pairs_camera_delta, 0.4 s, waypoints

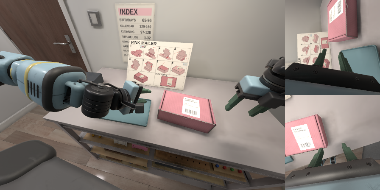R 341 51 330, 5 65 76, 94 23 -26, 60. L 14 6 412, 63 -4 77, -37 86 35, 40. Base. Camera 426, 0 -74 -67

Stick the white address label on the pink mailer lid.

R: position x=+59 y=+6 z=-28 rotation rx=+2.0 ry=+0.5 rz=-0.6 | L: position x=+0 y=+0 z=+0 rotation rx=-0.1 ry=-0.1 rz=+0.0 | base forward=+0 left=+0 turn_left=+0.0
